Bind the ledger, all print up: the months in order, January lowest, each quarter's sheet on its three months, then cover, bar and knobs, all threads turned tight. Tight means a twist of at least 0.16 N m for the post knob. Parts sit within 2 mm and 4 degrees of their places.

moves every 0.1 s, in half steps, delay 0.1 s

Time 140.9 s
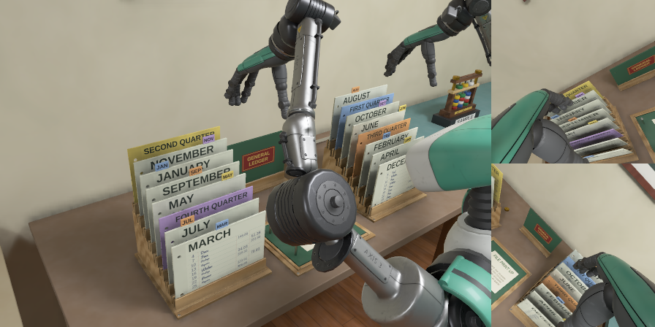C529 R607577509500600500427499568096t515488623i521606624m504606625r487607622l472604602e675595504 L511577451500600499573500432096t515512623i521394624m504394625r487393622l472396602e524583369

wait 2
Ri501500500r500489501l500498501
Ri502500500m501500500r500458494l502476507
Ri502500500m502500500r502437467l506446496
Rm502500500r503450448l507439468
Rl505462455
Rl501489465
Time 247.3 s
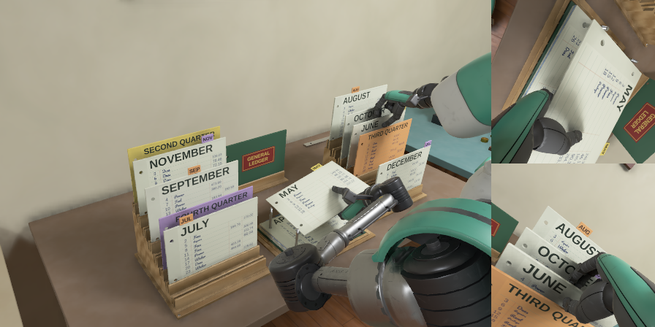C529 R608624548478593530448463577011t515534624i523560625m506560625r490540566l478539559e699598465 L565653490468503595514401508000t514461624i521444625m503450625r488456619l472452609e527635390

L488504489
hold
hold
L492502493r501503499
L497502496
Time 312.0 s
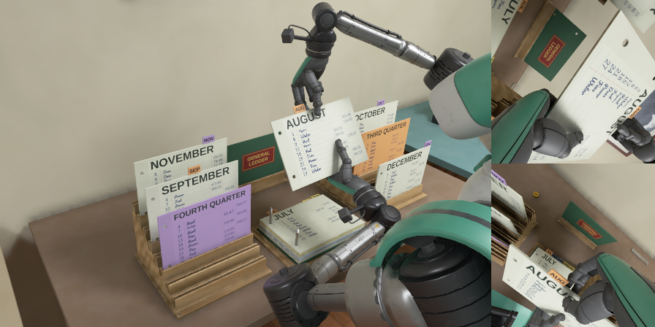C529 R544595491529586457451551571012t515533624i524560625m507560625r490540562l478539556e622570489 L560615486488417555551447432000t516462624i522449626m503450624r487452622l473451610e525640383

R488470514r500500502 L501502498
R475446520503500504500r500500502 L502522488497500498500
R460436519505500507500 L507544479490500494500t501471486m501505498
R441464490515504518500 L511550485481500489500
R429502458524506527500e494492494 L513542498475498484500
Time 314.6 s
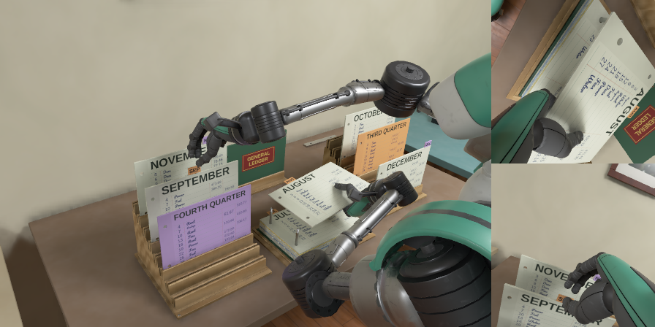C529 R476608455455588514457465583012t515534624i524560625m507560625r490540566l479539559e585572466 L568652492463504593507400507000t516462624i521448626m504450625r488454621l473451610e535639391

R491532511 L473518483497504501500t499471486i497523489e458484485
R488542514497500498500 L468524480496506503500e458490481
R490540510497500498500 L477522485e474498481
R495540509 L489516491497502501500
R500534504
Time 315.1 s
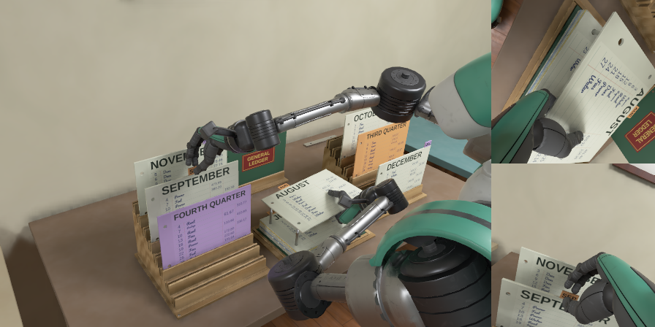C529 R474615457456589512457467584012t515534624i524560625m507560625r490540566l479539559e584576467 L562656489466505594508401509000t516462624i522448626m504450625r488454621l473451610e527637387

R501532503
R500528500 L501500498
R500518500
hold
L500498500
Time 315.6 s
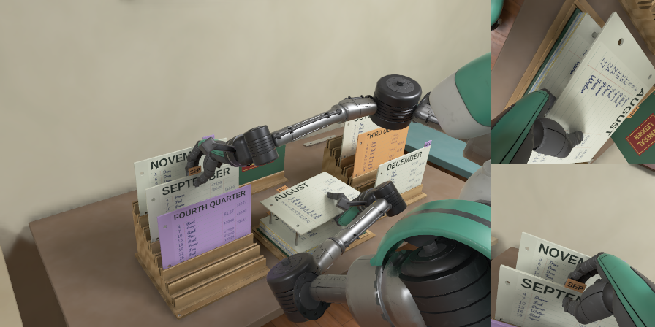C529 R474623458456589512457467584012t515534624i524560625m507560625r490540566l479539559e583580467 L562657489466506594508401509000t516462624i522448626m504450625r488454621l473451610e527637387

hold
Lt498471486m501504498
hold
Rt500502500i500496500m499497500 L500500500
Rt500504500i500495500m500495500 L502504501
Ri500494500m500495500 L502510501
Rt500504500i500494500m500495500 L503514499
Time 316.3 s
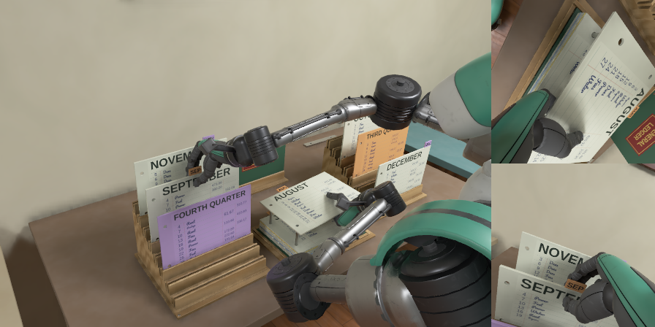C529 R474623458456589512457467584007t515535624i524557626m506557625r490540566l479539559e583580467 L562657489466506594508401509000t516462624i522448626m505450625r488454622l473451610e527637387

Rt500504500i500494500m500495500 L501514498
Rt500506498i499496498m499497498 L500516500
Rt502518492i497492495m499493495r500501498l500500498 L500518500
Rt504530486i496487493m499489493r500500497 L500518500
Rt504530485i497486493m499487492r500500497l501500497 L501514498
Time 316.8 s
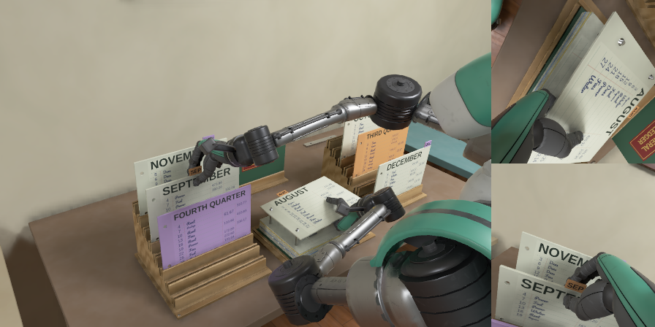C529 R474623458456589512457467584000t515538624i524553625m506554625r490540565l479539559e583580467 L562662489466506594508401509000t516462624i522448626m505450625r488454622l473451610e528639386

R501498498500500500500t504528486i497485493m499486492r500500497 L501508498
Rr500500497l501501498
Rr500500497l500500498 Lt497472486m500503498r501505497
Rm503486492r500500497l500500498
L500498500503498499500t498479492i498517493m500502499r501503498
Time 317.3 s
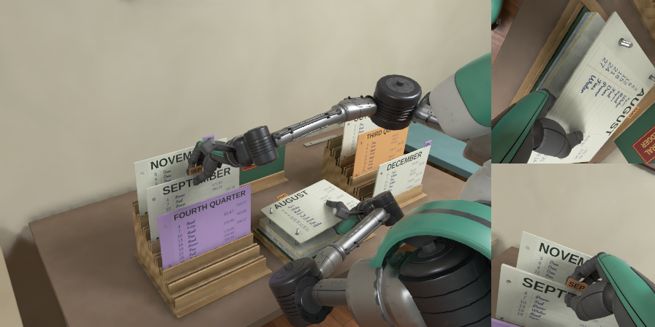C529 R474623458457589512456467584000t514540623i524553625m501553624r490540561l479540555e583580467 L562664489466506594508401509000t516462624i522448626m505450625r488454621l473451610e528639386

Rt504527487i496484493m502485492r500501497l500501498 L498494499509498489500t499494498i499505498m500501500r500501500
L498492499514500478500t500501500i501500500m500499500r500499500l500499500
L499488497519502474500t501501500i503498501m500499500r500498500l500498500
R500494500t502528486m501486492r499501499l500501499 L500486500518500476500t500501499i501494501m500498500r500497500l500497500
R500476500 L506488506510496490500t500501499i501496500m500497500r500497500l500497500
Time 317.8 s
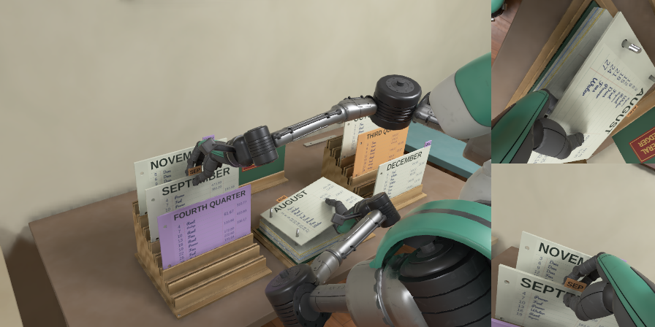C529 R474623458457589512457468584000t516539624i529552625m503553625r490541557l479540552e583580467 L562662489466502594496400500001t516465624i521447626m504449625r487453621l473450610e526641382

R501454503498498499500e504472497 L512492511504494505500t500505500i500492500m500492500r500492500l500494500
R503428504491496495500i491484492m498488493r500501499l500501499 L517494514499492513500t499511501i500484498m500486501r500485500l500486500
R510412510485492489500 L519492515497492517500t499514501i500480496m500488500r500480501l499483500
R532414525484492488500 L521490519497492517500t499510500i499480495m500488500r500486500l500488500
R554428542485492489500i500484492r500501500 L527492522499492513500t500503500i499489498m500493500r500492500l500492500
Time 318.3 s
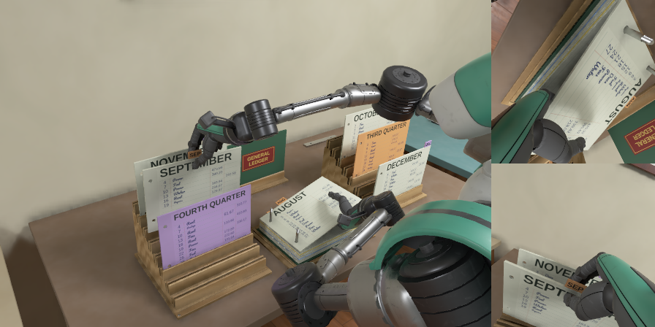C529 R475610459460591506453474584000t516540623i520553625m506552624r490542556l478542551e585574467 L565660491461497592498400496026t515474624i521431625m504435625r487437622l473436610e530641386

R572446552490494494500e570476555 L539494529501498507500i500501501m500495500r500497500l500495500
R581458559493498496500 L548496534503506502500i500507503m500499500
R586466560496498495500 L556498522502510497500i500507502r500499500
R584466559496498495500 L560500499500510496500i500504501
R582466558496498495500e583492540 L562500466497508496500i500503500
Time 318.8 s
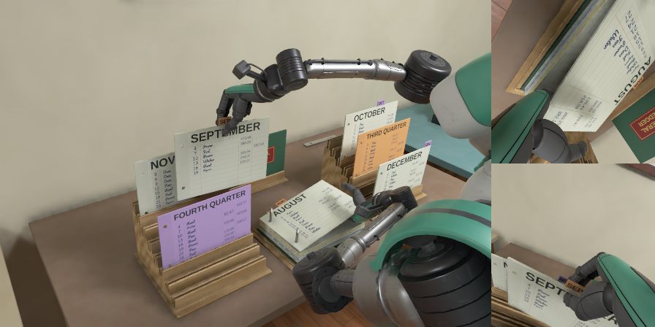C529 R493597471465593497449484584000t516540623i523553625m506552624r490543556l478542551e602569480 L575659498462494592504400495035t515478624i521426625m504428625r487428622l473427610e540639393

R584466559495498497500t501528486i497485493 L560500438497504498500
R584466559496498495500 L560502417497502498500i500502500e511530476
R585466557494498494500 L552500419502500501500i500502500e522544464
R585470557492498493500 L521488446511498509500e517540461
R585476552487498490500 L488474477521498516500e502528467
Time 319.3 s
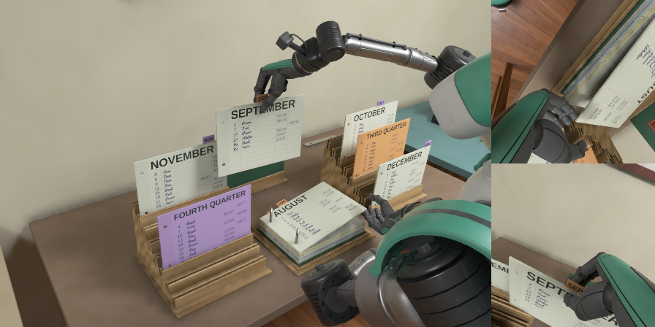C529 R515588486468594492447489584000t516540623i521553625m506552624r490543556l478542551e623569489 L590659483465496594502400496034t515478624i521428626m504429625r487428622l473427610e544645389

R572490538478498486500t500528486 L469466494528498520500e489518471
R557508521472500480500 L463466496529498521500i500499500e484518471
R543520506471500479500 L461468492529498521500e484516468
R536522497469498478500 L461472487531498522500e482514467
R534522496469498478500 L462476486531498522500e473506474
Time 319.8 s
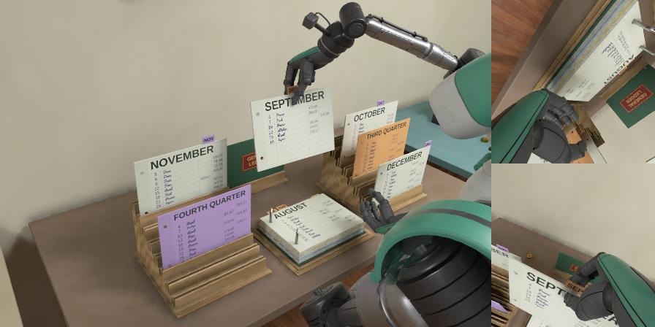C529 R531587493478595476446508584000t516540623i521553625m506552624r490543556l478542551e635571492 L585651480466473590516404477033t515478624i521429626m504429625r487428622l473426610e542651381

R532524495469498478500 L462480486530498524500
R531526497471498479500 L459482486530498524500
R530524496472500480500t499527487 L459480486531498522500
R527518497476500482500 L462482486529498521500
R520512497482498487500 L462480486529498521500
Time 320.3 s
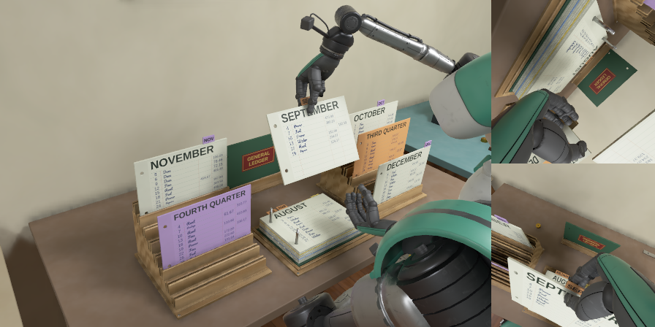C529 R542594491497586449450542575000t515540623i521553625m506552624r490543556l478542551e635574492 L574644475474441577536420451034t515478624i521428626m504429625r487428622l473426610e534650376

R510504499 L462480486529498521500
R503502499497500498500 L463482488528498520500
L469486490522498517500
L477488492518498513500
L490494494
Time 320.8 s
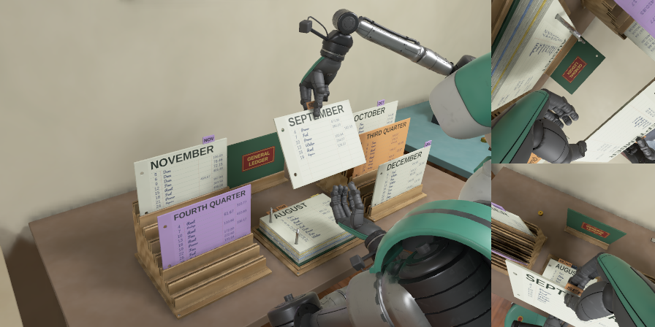C529 R544595491502581442452552571000t515539623i521552625m506552624r490543556l478542551e634575493 L565638472485421559549442435034t515478624i521428626m504429625r487428622l473426610e526647374

L497496498503500502500
hold
hold
Rt499528486i499486494 L495472520502502501500t500497500i500504500m500503500r500504500l500503500
L493442542504504500500t500495500i500506500m500505500r500505500l500504500e492476530
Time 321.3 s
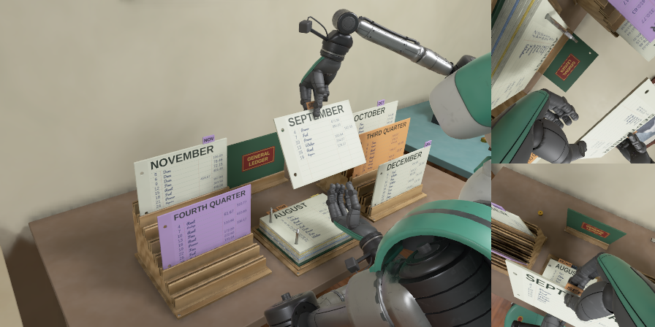C529 R544595491502582442452551571000t515539623i521552625m506552624r490543556l478542551e634575493 L564637471487418556550446432034t515478624i521428626m504429625r487428622l473426610e525647374

L489420556i500506500r500505500l500504500e492468539
Ri497489495 L489418556t500496500i500506500m500505500r500505500l500505500e493468537
L490426547t500496500i500506500m500505500r500505500l500505500
L494440536t500496500i500506500m500505500r500505500l500506500
L495466520t500496500i500506500m500505500r500505500l500506500
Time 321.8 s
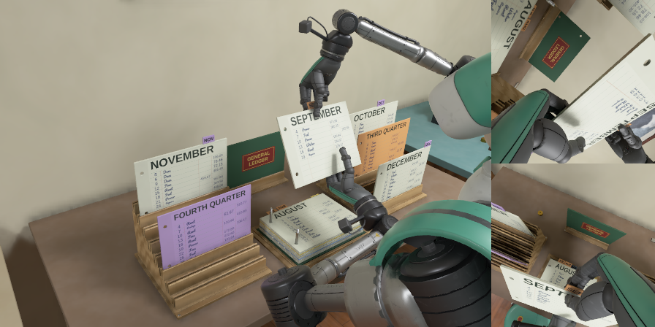C529 R544596491502582442452551571000t514539623i522552625m506553625r490543556l478542551e634575493 L561620483488417554549448430020t515471624i521437626m504436625r487436622l473433610e524640382

Ri498487494 Lt499496500i500507499m500505500r500505500l500506500
Lt499496500i500507499m500505500r500505500l500506500
Lt500496500i500501500m500505500r500506500l500506500
Lt500496500m500505500r500506500l500506500
Lt500495500i500498500m500505500r500506500
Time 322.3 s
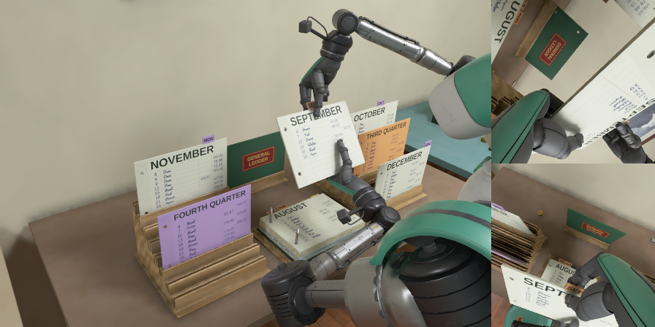C529 R544595491502581442452552571000t514539623i522552625m506553624r490543556l478542551e634575493 L561615486489417554549448430005t515465624i521445626m504444625r487444622l473444610e524638384

Lt500495500m500505500r500501499
Lt501495498i500504499m500502499r500502499l500503499
Lt502483493i499511496m500504497r501504498
Lt503472487i499516494m500508495
Rt500522491i499490496m499491496 Lt504470485i499515493m500509495r501504498
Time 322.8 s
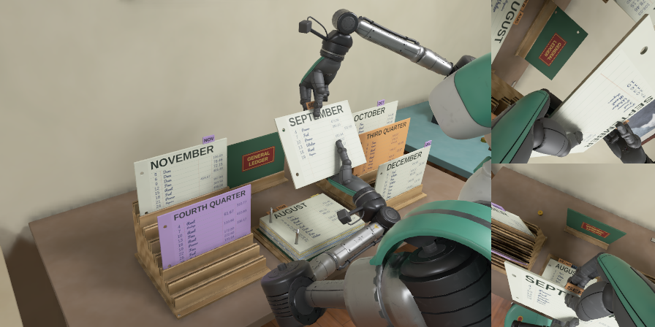C529 R544596491502582442452552571000t514539623i522552625m506553624r490543556l478542551e634575493 L561615486489417554549448431000t515461624i521447625m504447625r487448622l472448609e524638384

Rt500508498i500496499m500497499 Li499515493
Rt500499500i499500500m500501500 Li499516493m501509495l501501500
Ri499501500m501502500 Lt503472486
Rt499499499i499501499m500503500 Ll500501500
Rt499499499i500502499m500503500
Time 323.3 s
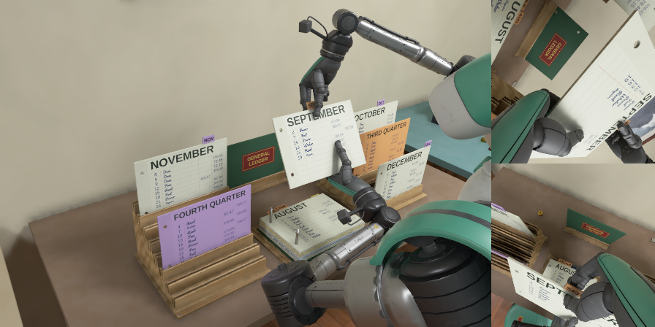C529 R544595491502581442452551571003t515537624i522554626m506554625r490543556l478542551e634575493 L561616486489417554549448431000t518460624i527447625m504448625r488449621l473449609e524638384

Rt499497500i500504500m500503500
Rt499497500i500503500 Lt499471485i492517492m501508496r500502499l501501500
Rt500499500
Ri500502500m500502500r500500503l500500502
R500498500i501502500m500502500r500499504l501498505 Lt501473487i499520491l499501500
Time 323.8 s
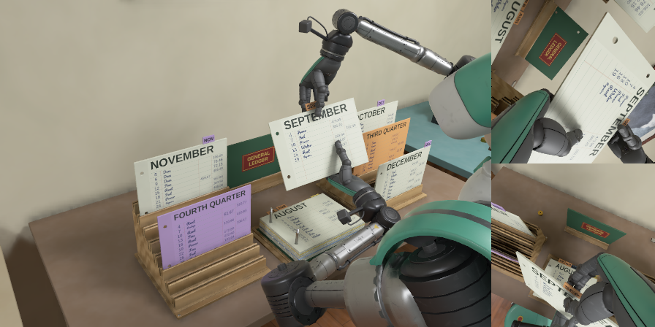C529 R544595491502581442452552571009t514534624i522558625m506557625r490543556l478542551e634575493 L561616486488417554549448430000t516459623i519445626m504448625r488450620l474450609e524638384

R500486509t501500501r500499504l500498503
R500470521r500500503l500499502 L501502498
R508450539504500500500m500501501r500500502l501498503 L505522487497500498500
R520440555511500501500r500500502e500472491 L507544479491500495500t499474487i498521490r501502499
R553464557522498506500l501499502e544488499 L511548485481500489500
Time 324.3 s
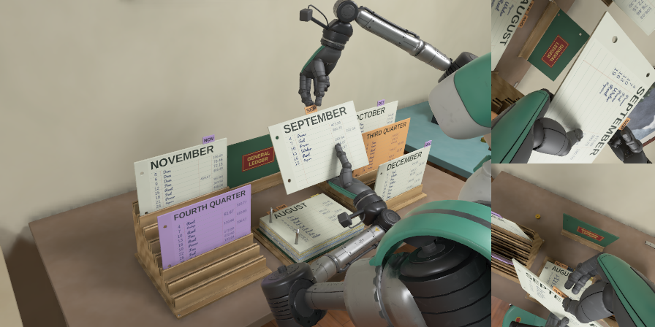C529 R545588497501582443452550572011t515534625i523559625m506560625r490542562l479539556e632573492 L561619484487418556549446431000t517459623i522445626m504448625r488450620l473451609e524639383

R584500551534498510500r500500502l500500502e597508504 L513538498472500484500
R604524547542498512500t500499500i500501501 L514532508469500482500
R607528546544498511500 L513532510469500482500
R606534548543498510500r500499501l500500501 L510532510469498482500
R603536549541498509500 L509532509467498481500
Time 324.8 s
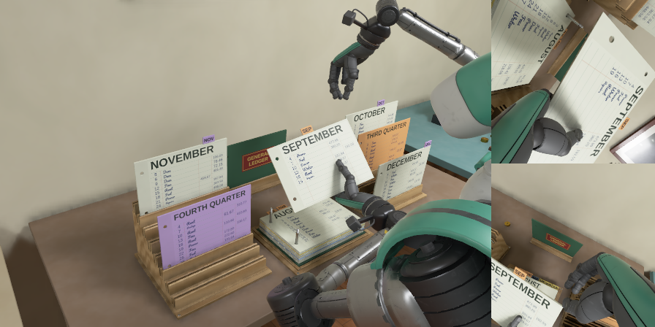C529 R567591511494596473448520583012t514533625i523561626m506560626r490542564l479539559e655576491 L564630485477437574540425448000t516459623i521445626m504448625r488450620l473451609e527643380

R604540552540498511500r500499501 L509530509468500480500
R604544556538498510500r500499501 L509532509468500480500
R602548559536498509500 L510532510467500481500
R597550559535498508500r500499501 L509530512467500481500t498475488r500501500
R593552559532498509500e583546421 L508530511467498481500e510490524
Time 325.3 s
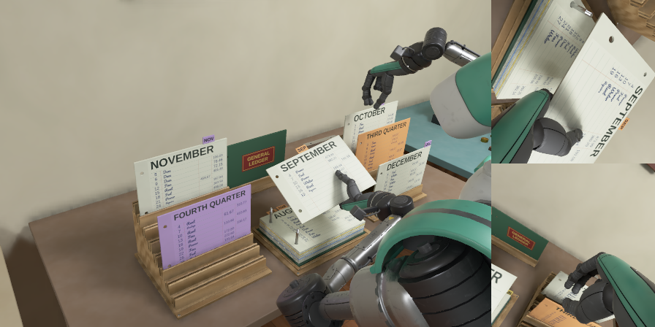C529 R593602527486599507446487583012t514533625i523561626m506560626r490540565l478539559e685589479 L566640488468466588525407473000t517459623i520445626m504448625r488450620l473451609e532645382

R588550556530498508500 L506532510469498482500e501478531
R572542547526500507500 L507530513469500482500e499472531
R553530537518500505500 L507528513470500481500e499470530
R529516518510500503500 L506522510475500484500e498470529
L503516506481498489500e493472524
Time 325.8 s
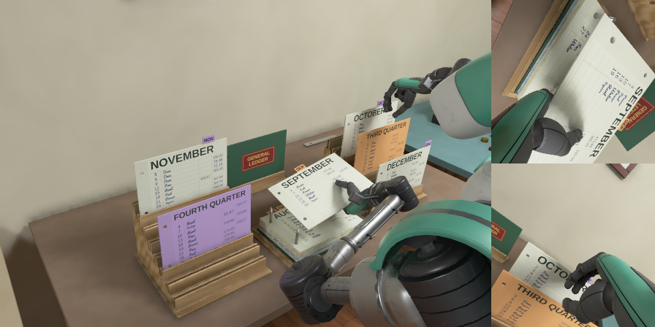C529 R612613540480594528447466578012t514533625i523561626m506560626r490540566l478539559e701598461 L568649492465497594509400500000t516459623i520445626m504448625r488450620l473451609e533640388

R500500500 L503508504490500494500e496480516
hold
L498500499
Lt497475488i499522489
hold
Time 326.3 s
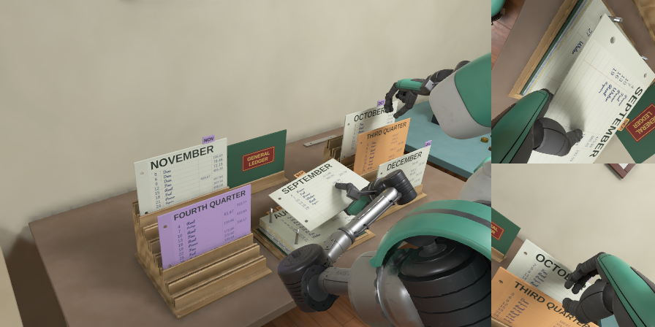C529 R612613540480594529447465577012t514533625i523561626m506560626r490540566l478539559e702598460 L568651492465504593506400506000t516459623i520445626m504448625r488450620l473451609e532636392

hold
R495516504 L491502495495500502500
R492534507 L484506488489500503500e483486502
R491544509 L478508486486500504500e477480503
R493544508 L479508488486500504500e478480502
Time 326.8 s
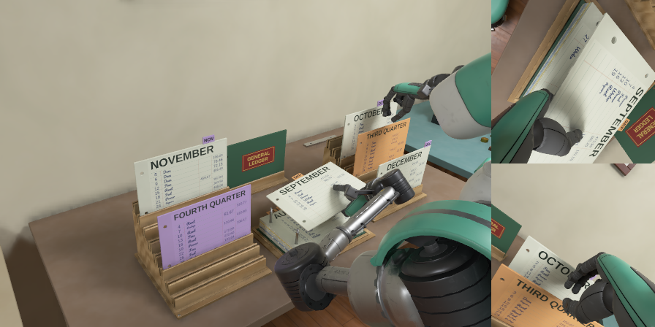C529 R611617541480594528447465577012t514533625i523561626m506560626r490540566l478539559e701598461 L566652491465508593507401511000t516459623i520445626m504448625r488450620l473451609e531635391

R497540505 L483512490489500503500e484484500
R499536502 L488514493e486486501
R500532500 L494510494497500501500
R500528500 L497504498
R500516500
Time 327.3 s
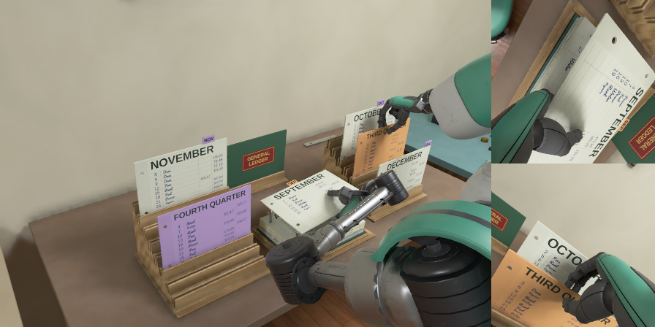C529 R610627542480594528447465577012t514533625i523561626m506560626r490540566l478539559e701598461 L562655489465513593509402517000t516459623i520445626m504448625r488450620l473451609e526632392

Lt496475488m501507497r500502499
hold
hold
Rt501506500i500494500m500495500 L501504498
L501508498
Ri500493500m500494500 L501514498501498498500
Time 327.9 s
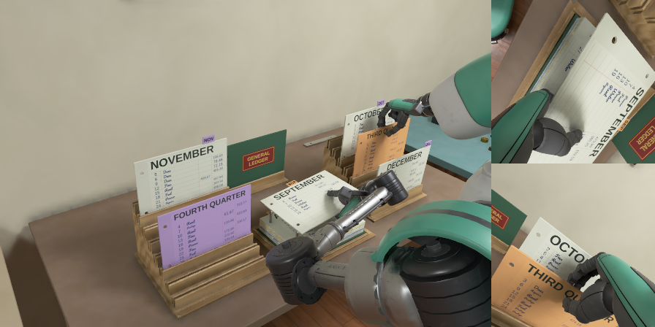C529 R610629542480594528447465577012t515533625i523560626m506560626r490540566l478539559e701598460 L562655489465514593509402518000t516459623i520445626m504448625r488451620l473451609e526632392

Rt500505500i500494500m500494500 L500514500
Rt500502499i500498499m500499499 L500516500
Rt501514495i499493497m500495497r500500498l501501499 L500516500
Rt503526488i497488494m499490493r500500497l501500497 L501518498
Rt504532484i496484493m499486492r500500497l501500497 L501516498
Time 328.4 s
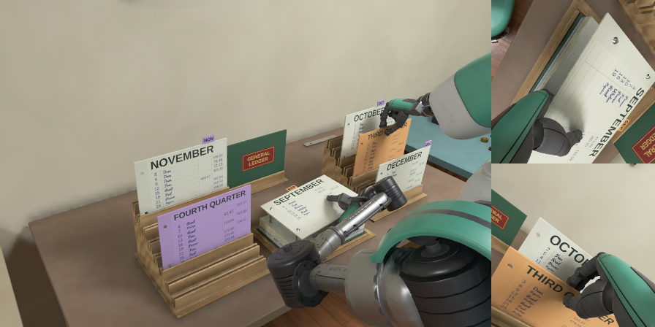C529 R610629542480594528447465577000t515539624i524553626m506554625r490540566l479539559e701598460 L562660489464513592507402517000t515460623i520446626m504448625r488451620l473451609e527633391

Rt504530485r500500497l501500497 L499510497
Ri496484492m498486492r500500497l501500497
Rr500500497 L500500500
Rr500500497l500500498
L500496500
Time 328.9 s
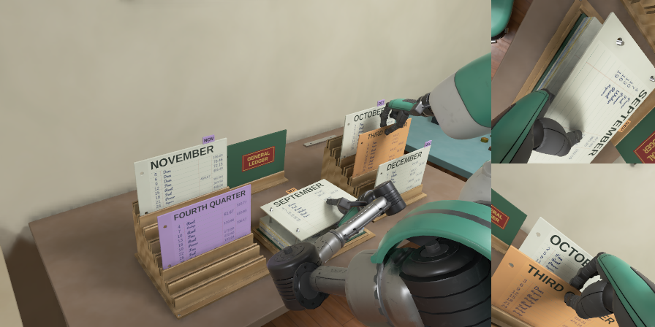C529 R610629542480594528447465577000t514541624i518553625m507553625r490540561l480539555e701598460 L562662489464513592508402517000t515460624i520446625m504448625r488450620l472451609e527634390

Rt505530485i502484493r500501498l500501498 L500488500505500496500
R500498500502500501500 L501480503509500491500
L501486503507500492500
Ri502483492r499501498l500501499 L501494503
R501500498 L500502500
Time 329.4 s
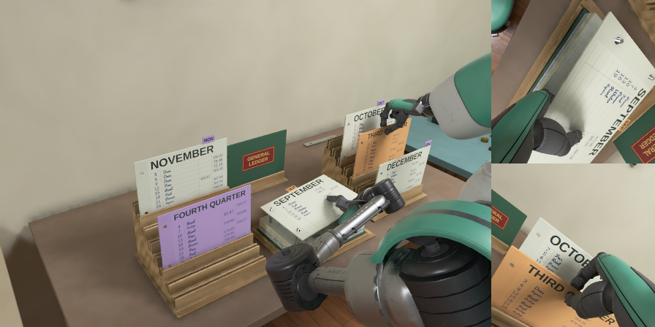C529 R610629542480594529447465577000t514541624i517553625m507553624r491540558l479540552e702598460 L562660489464511593504401514000t515460623i520446625m504448625r488450620l472451609e526634390

Ri500484493m498485492
Rt502530485i496487494r500502499l500501499 L500506500
L500508500t496475488r500503498
Ri497486494m502487493 L501510498
L501508498
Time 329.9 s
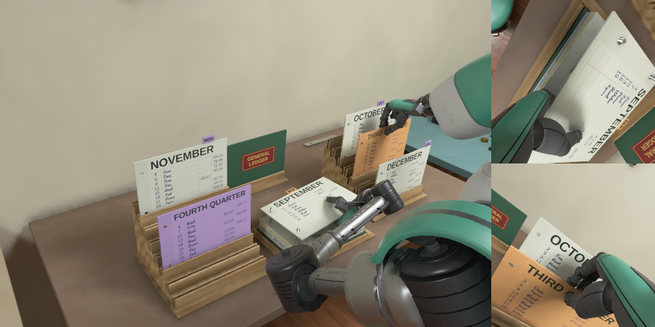C529 R610629542480594529447465577000t515541624i524553625m502553625r490542556l478541551e702598460 L562661489465511593503401513000t515460624i520446625m504448625r488450620l472451609e526635389

hold
Ri496485493m501486492
hold
hold
L499490497509500500500
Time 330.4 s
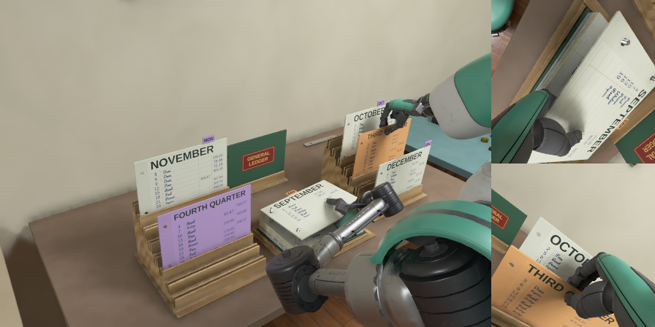C529 R610629542480594529447465577000t514541624i522553626m503553625r490543556l478542551e702598460 L562662489465511593503401513000t515460624i520446625m504448625r487450620l472451609e526635389

L499482497518500501500
R500498500
L498498499
Ri498484493 L500502500502500501500
L500504500
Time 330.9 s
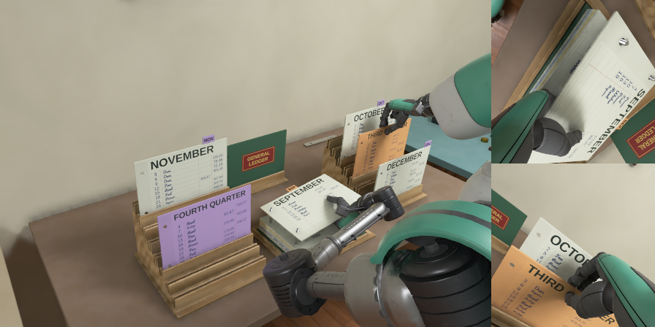C529 R610629542480594529447465577000t514541624i522553626m502553625r490543556l478542551e702598460 L562660489464504593503400506000t515460624i520446625m504448625r487450620l472451609e525635388

L500504500
L500508500
L501510498
L501508498
Rt502529485m503485491 L500504500
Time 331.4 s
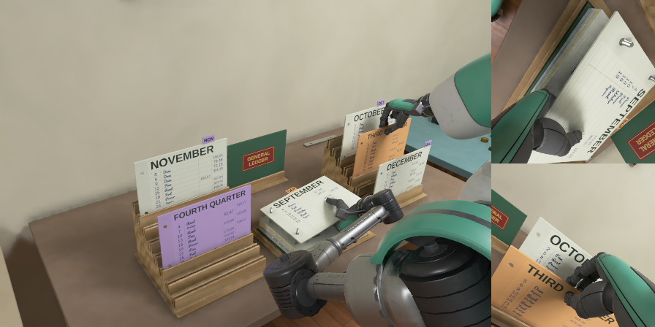C529 R610629542480594529447465577000t515541624i525553626m502553625r490543556l478542551e702598460 L562662489464503593504400505000t515460624i520446625m504448625r487450620l472451609e525636387

L500502500
hold
hold
L499496497509500489500t497481492i499516492m500505497r501502499
L497492496514500478500t499494498i500506498m500502499r500501500
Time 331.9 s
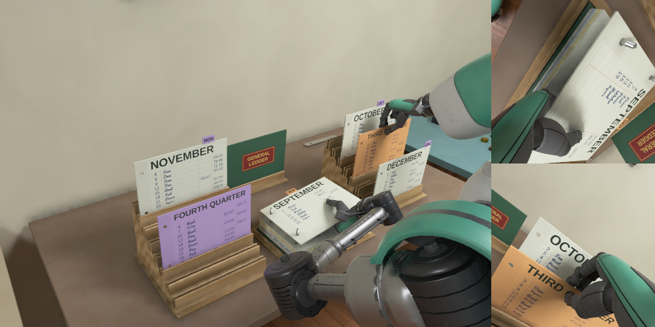C529 R610629542480594529447465577000t515541624i525553626m503553625r490543556l478542551e702598460 L562662489464503593504400505000t515460624i520446625m504448625r487450620l472451609e526636387

L497490496517502473500t500501500i501499500m500499500r500499500l500499500
L500488500518500476500i502498501m500499500l500498500
Ri495483492 L503492502511498488500t500501500i501498500m500498500r500498499l500497500
R500496500 L508492507503496502500t500501500i500497500m500498500r500498500
R500478500500500500500 L512494511498496512500t500505500i500494500m500493500r500492501l499493500
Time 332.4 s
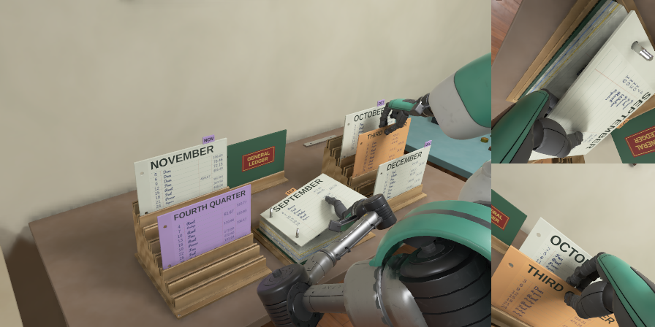C529 R610629542480594529447465577000t515541624i524553626m503553625r490543556l478542551e702598460 L562660489464498593486401492002t515463624i520444626m504446626r487448620l473449609e523639382

R499456502498500499500 L514494512496494516500t500511500i500488500m500491500r500491500l499483500
R496430503491500492500 L512494511496492516500t500514500i501486499m500486499r500487501
R488412498484500488500 L514494512496492516500t500510500i501486499m500489500r500490501l500489500
R465408480482500487500 L518492517496494516500i501493499m500492499r500490501l501492500
R444420464484500488500 L527492522497498514500i500499500m500497500
